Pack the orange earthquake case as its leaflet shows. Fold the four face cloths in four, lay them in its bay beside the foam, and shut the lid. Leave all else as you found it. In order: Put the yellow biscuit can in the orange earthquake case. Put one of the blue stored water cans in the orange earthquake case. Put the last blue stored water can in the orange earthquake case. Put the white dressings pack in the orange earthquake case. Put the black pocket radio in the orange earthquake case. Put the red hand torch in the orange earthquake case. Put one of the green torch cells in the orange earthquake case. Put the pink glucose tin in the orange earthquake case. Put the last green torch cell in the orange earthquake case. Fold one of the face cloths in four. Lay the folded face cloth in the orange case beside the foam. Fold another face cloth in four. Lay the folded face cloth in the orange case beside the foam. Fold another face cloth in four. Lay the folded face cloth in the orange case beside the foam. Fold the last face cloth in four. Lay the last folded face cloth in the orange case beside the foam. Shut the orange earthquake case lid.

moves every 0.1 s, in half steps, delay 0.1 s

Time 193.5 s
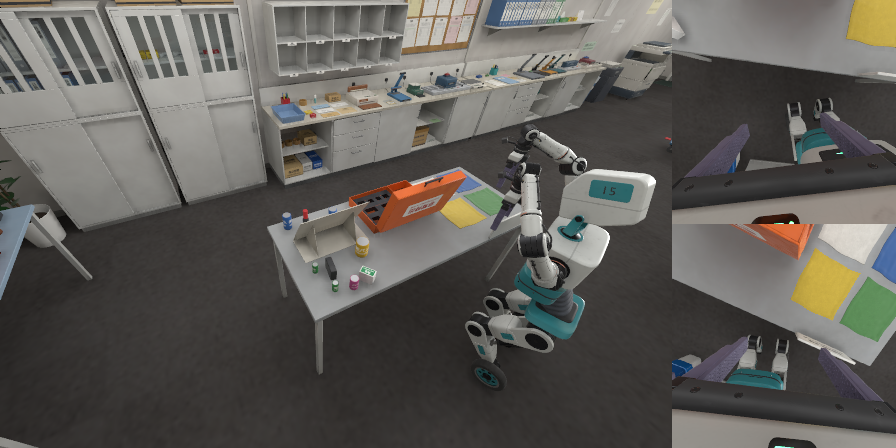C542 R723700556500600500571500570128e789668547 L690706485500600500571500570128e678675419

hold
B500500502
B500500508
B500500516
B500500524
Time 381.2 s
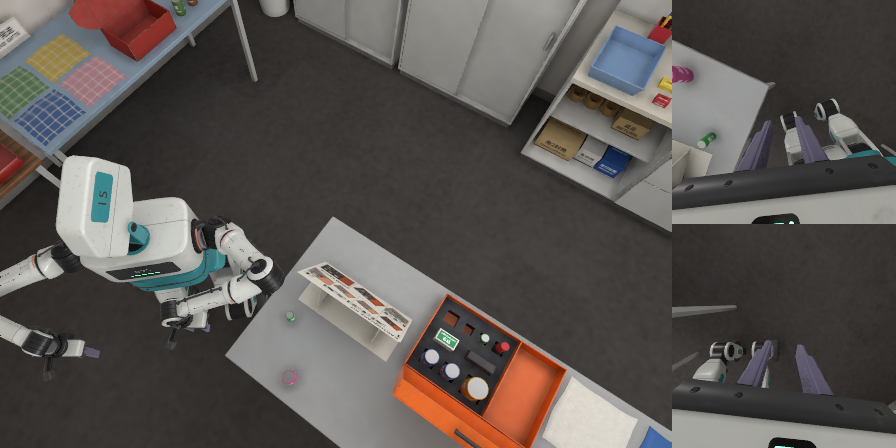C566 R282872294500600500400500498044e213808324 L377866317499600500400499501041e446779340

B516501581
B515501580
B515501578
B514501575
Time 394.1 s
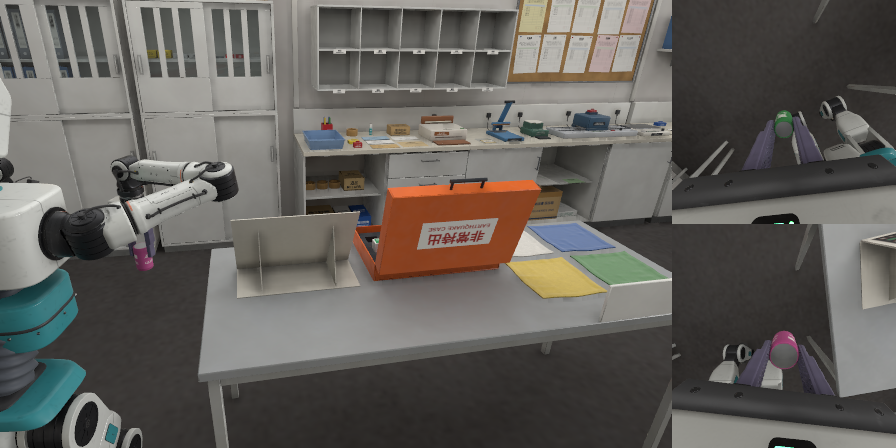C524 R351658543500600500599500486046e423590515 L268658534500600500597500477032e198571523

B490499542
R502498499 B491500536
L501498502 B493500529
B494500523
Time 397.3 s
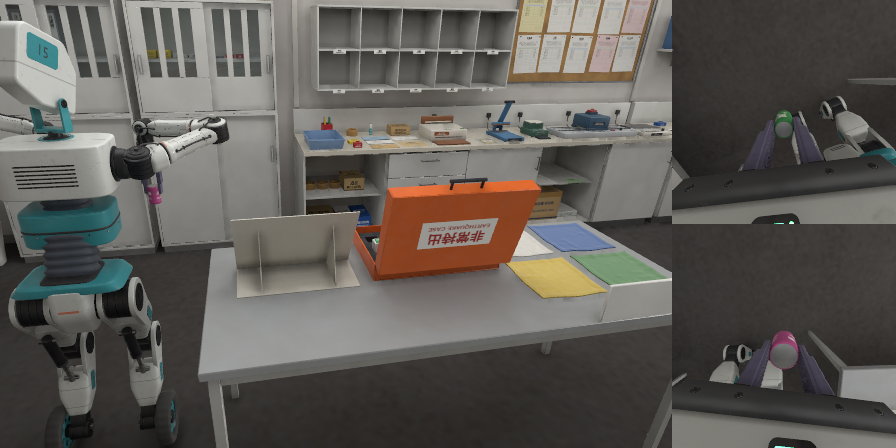C524 R312658680500600500600500502046e386590662 L230658658500600500600500493032e163571628

B550500500
B545500500
B540500500
B535500500
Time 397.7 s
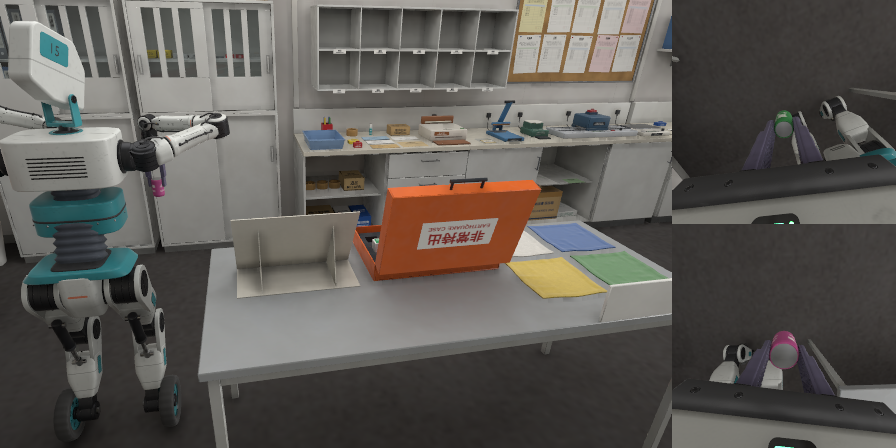C524 R308658701500600500600500502046e382590684 L226658679500600500600500493032e159571650

B529500500
B522500500
B515500500
B509500500
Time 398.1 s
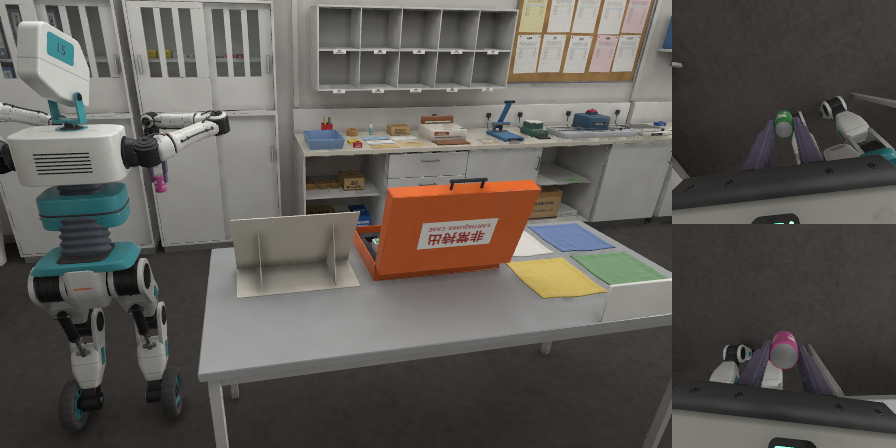C524 R305658712500600500600500502046e379590697 L224658690500600500600500493032e157571663

hold
B504500496
B508500489
B514500482
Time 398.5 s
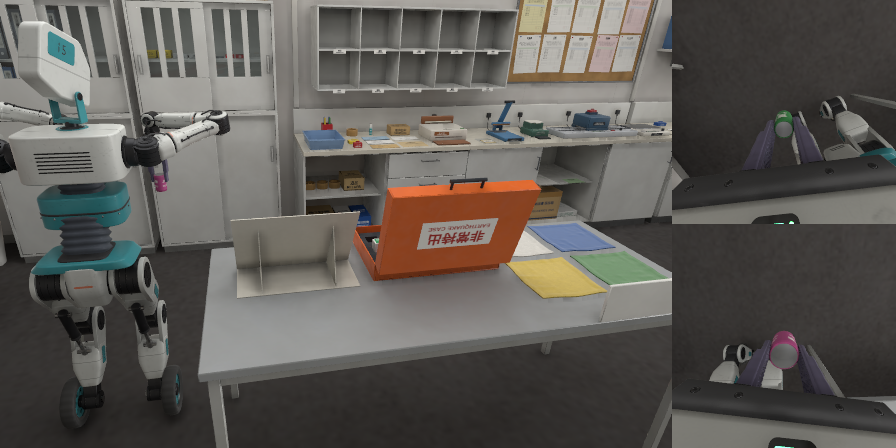C524 R306657714500600501600500501046e379590699 L224657692500600500600500492032e156571666

B519500475
B524499469
B529499462
L503500501 B533499456
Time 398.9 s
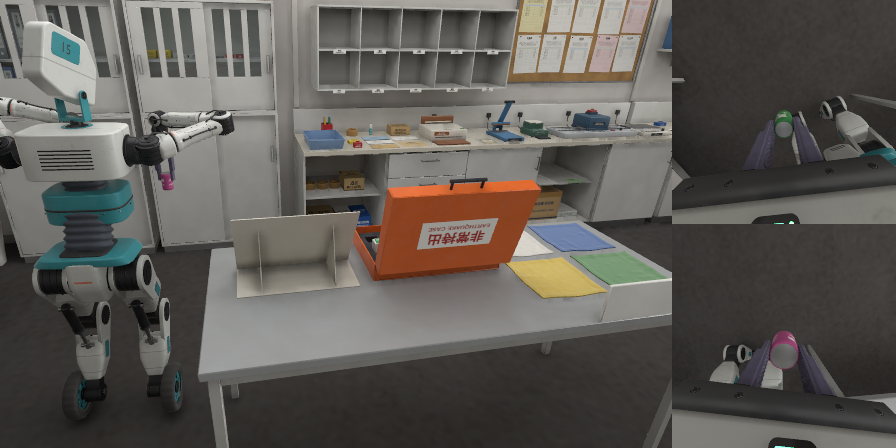C524 R312657720500600501600500493046e383590698 L229658705500600500599500484032e159571682

B538499451
R502500499 B542498446
B545497440
L501500502 B548497435
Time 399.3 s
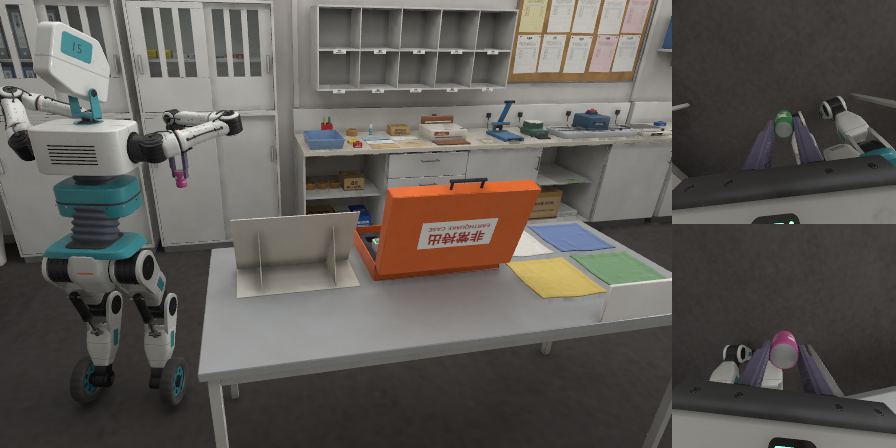C524 R326657729500600500597500477046e392590697 L242658727500600500595500469032e168571714

B552497432
B555496428
B557496425
L503498501 B559496422
